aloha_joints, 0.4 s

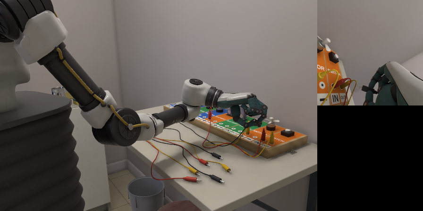R joints 24 13 66 -63 -74 63, 509 -506 960, -10 -67 -73, 46 -69 56, 1, tips 18 35 106, 19 56 108, 7 45 63, -10 43 56, -22 42 51. Torso joints 412. Base. Camera -292 -756 1261, 76 59 -28, 60 -80 -5
[0.417, 0.226, 1.154, -1.107, -1.291, 1.095, 0.01, 0.018, 0.035, 0.106, 0.019, 0.056, 0.108, 0.007, 0.045, 0.063, -0.010, 0.043, 0.056, -0.022, 0.042, 0.051, 0.412, 0.000, 0.000, 0.000]

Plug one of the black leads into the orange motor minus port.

[0.419, 0.202, 1.178, -1.096, -1.073, 0.649, 0.00, 0.018, 0.041, 0.103, 0.019, 0.050, 0.104, 0.007, 0.045, 0.063, -0.010, 0.042, 0.056, -0.021, 0.041, 0.051, 0.412, 0.000, 0.000, 0.000]
